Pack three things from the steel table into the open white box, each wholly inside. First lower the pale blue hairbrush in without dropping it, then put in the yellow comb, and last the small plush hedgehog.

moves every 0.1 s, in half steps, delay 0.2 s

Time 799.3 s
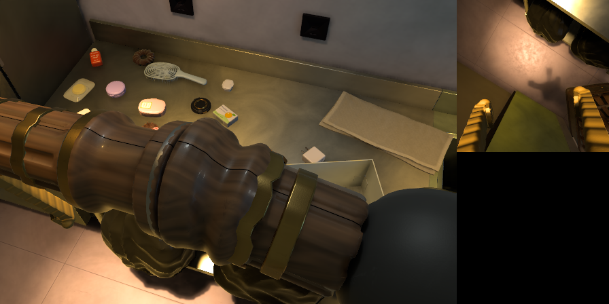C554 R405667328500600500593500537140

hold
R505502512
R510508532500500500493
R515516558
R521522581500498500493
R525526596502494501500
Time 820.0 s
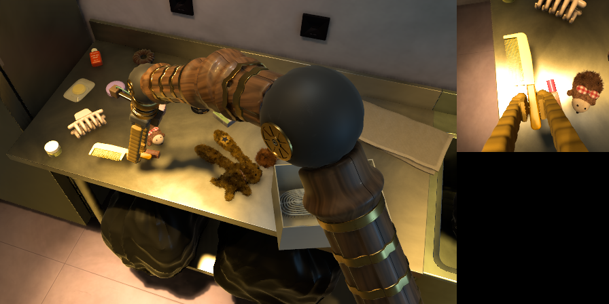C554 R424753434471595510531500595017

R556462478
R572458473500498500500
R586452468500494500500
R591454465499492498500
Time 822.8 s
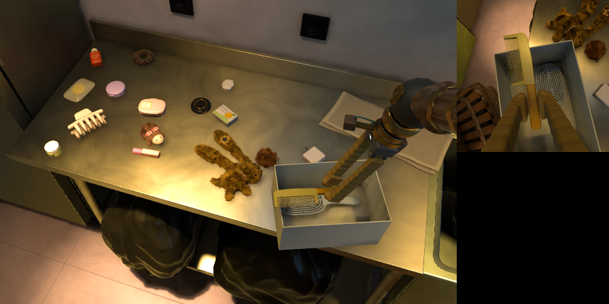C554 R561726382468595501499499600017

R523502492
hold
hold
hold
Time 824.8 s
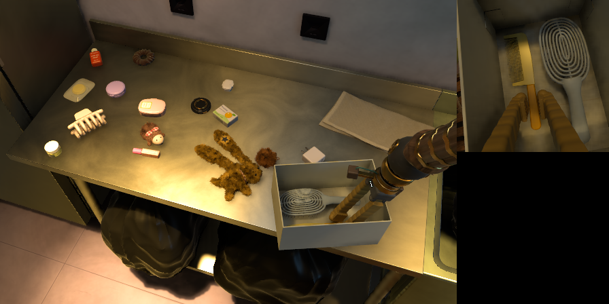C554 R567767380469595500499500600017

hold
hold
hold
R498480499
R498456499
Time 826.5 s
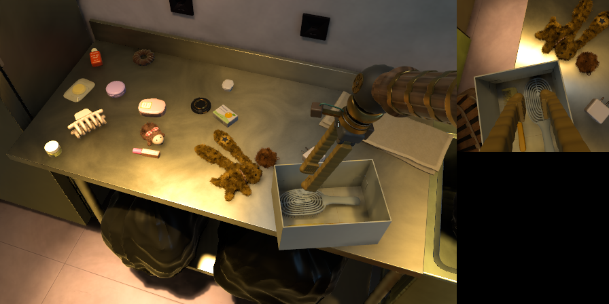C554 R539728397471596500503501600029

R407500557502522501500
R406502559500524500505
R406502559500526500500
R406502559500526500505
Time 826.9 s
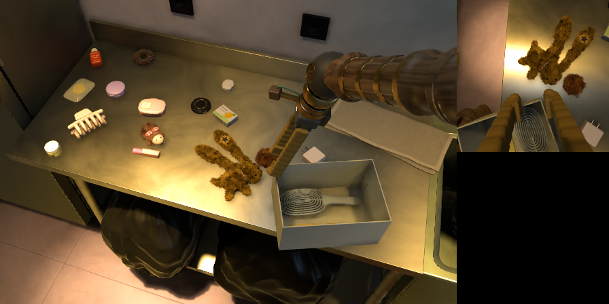C554 R519727409474596505519500598044

R407500557502524501500
R407500557502524501505
R407500557500524500500
R407500557500526500505
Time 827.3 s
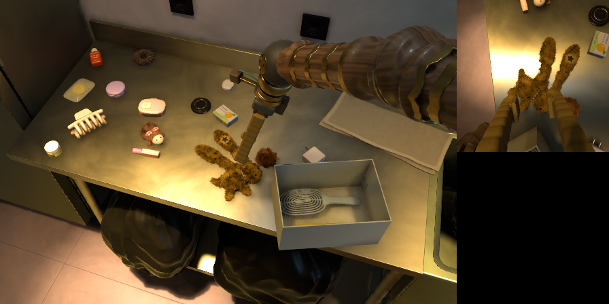C554 R499728421477597509537500593053

R407500557500526500500
R409502557500524500505
R409502557500524500500
R407500557500524500505
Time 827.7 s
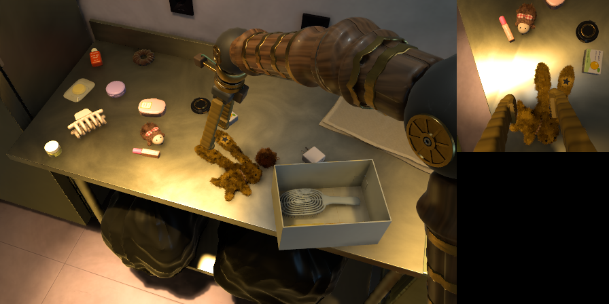C554 R479728434482598511554500584062

R407502557500524500500
R409506557500524500505
R409510555500524500500
R409514557500524500505
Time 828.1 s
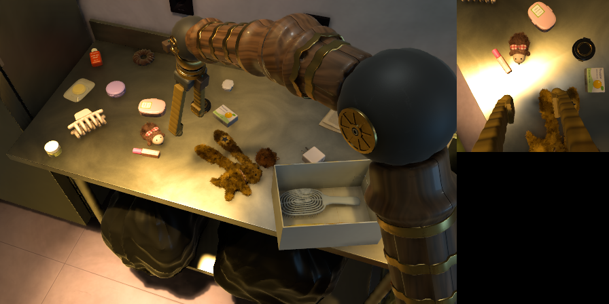C554 R459728446486598513568500573071

R409524555500522500500
R412534552500518500503
R422548549500514500500
R432564541499510502500
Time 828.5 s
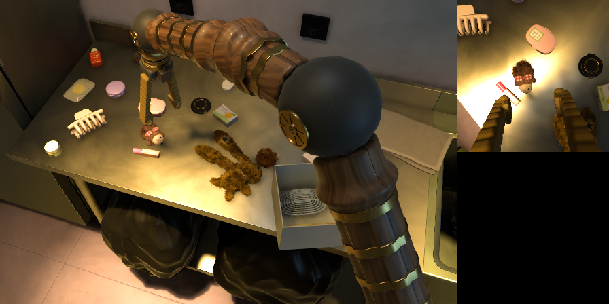C554 R440733458490599514579500561079

R457580527
R480586513
R495570503
R500546500
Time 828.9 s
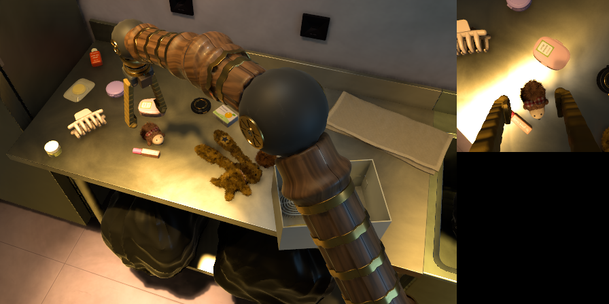C554 R429749464491599513582500557079

R500520500502500501500
hold
hold
hold
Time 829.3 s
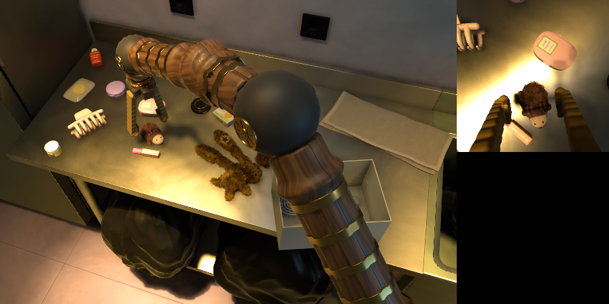C554 R429756464490599514582500557079

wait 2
R500512500
R502526501
R502538499
R502538501
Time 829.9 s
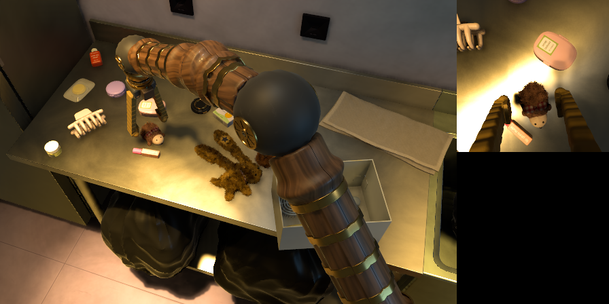C554 R429758464490599514582500558079

R500534500
R500526500
R501514498
hold
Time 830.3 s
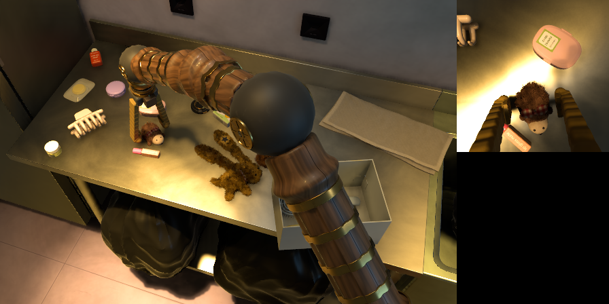C554 R429765464490599514582500558079

hold
R500498500500500500460
R500498500500500500460
R500498500500500500460
hold
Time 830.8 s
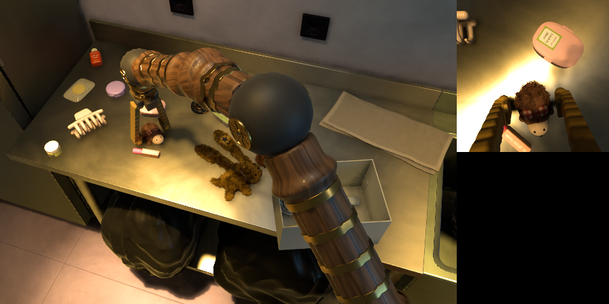C554 R430766464490599514582500558079

R500500500500500500460
R500500500500500500466
hold
hold
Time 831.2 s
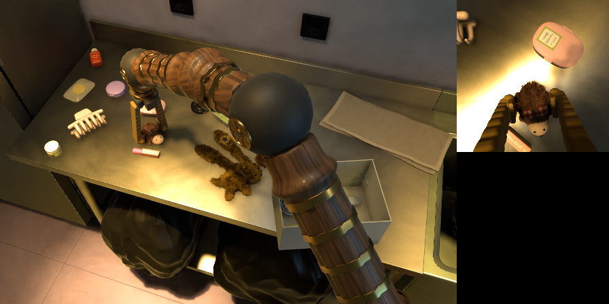C554 R430766464490599514582500558052

hold
R500498500500500500495
hold
hold
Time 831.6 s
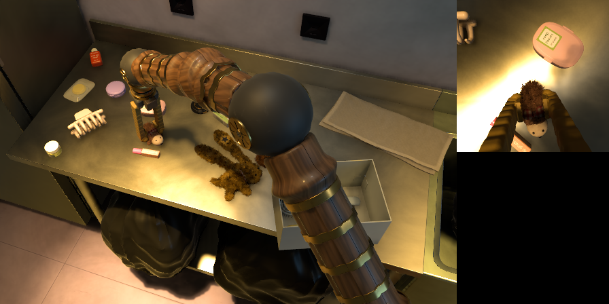C554 R430766464490599514582500558031

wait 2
R502480501
R502456499
R507426496
R517410490
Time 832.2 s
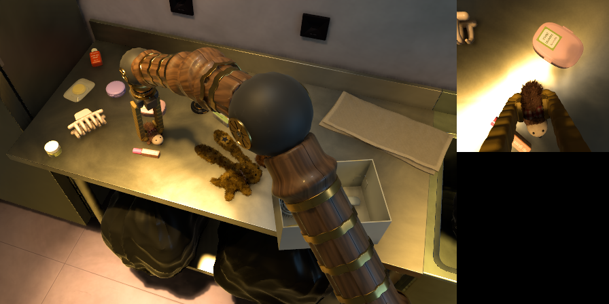C554 R430763464490598514582500558030

R532400482
R547406472
R564418464
R574430459
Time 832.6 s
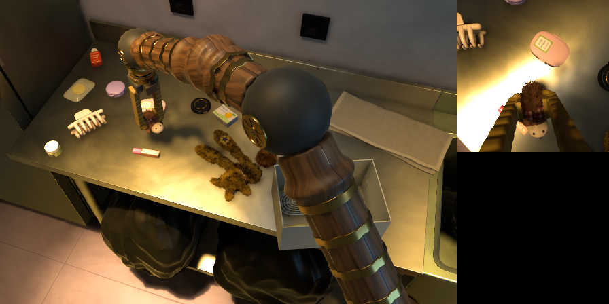C554 R435744461490598515582500558030

R581442454498502499500
R585450449
R589462448
R594468448499502498500
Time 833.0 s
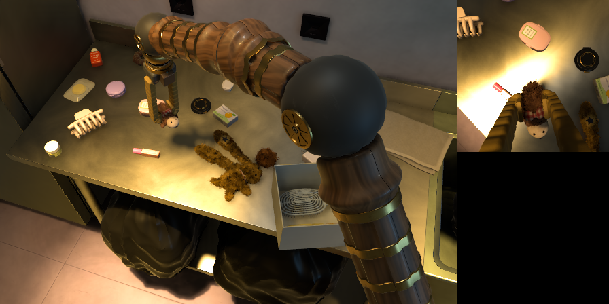C554 R451730452489598515582500557030

R594476446
R594480446
R596484446
R596486446499502498500
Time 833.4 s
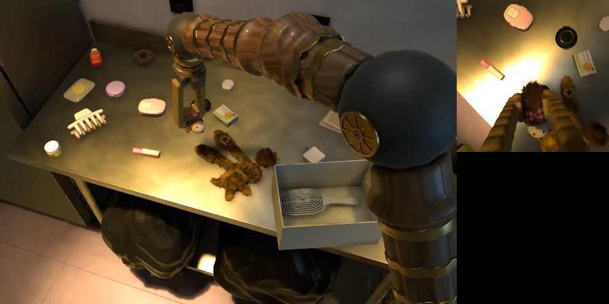C554 R471724440489598515583500556030

R596490446
R595494444
R597498444
R596500446
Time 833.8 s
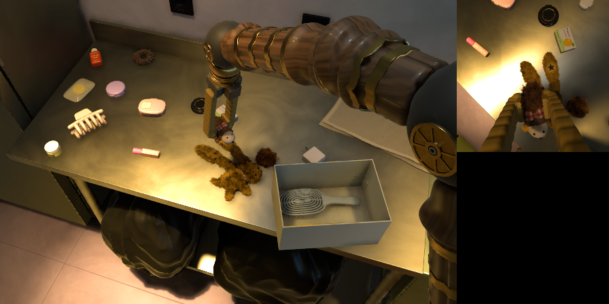C554 R492722429489598515583500556030

R596500446499502498500
R595502444
R597502444
R597504444499502498500
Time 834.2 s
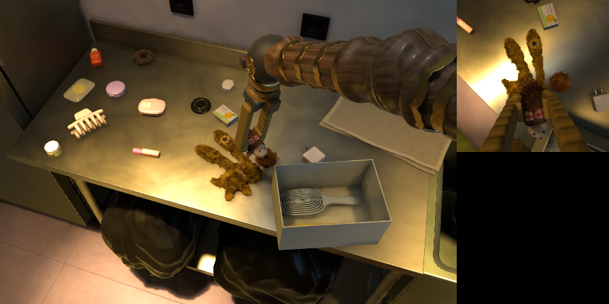C554 R513722417489598515583501555030

R596504446
R596504446
R596504446
R597504444
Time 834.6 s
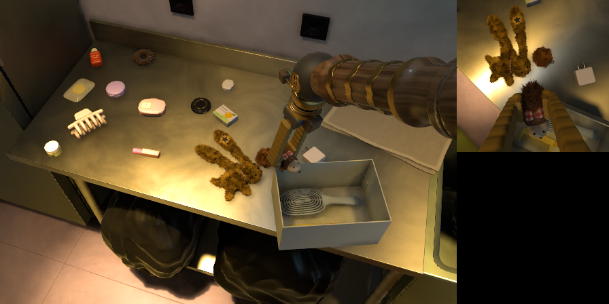C554 R534723405489598515584501554030

R597504444
R594504446
R591504449
R584504453
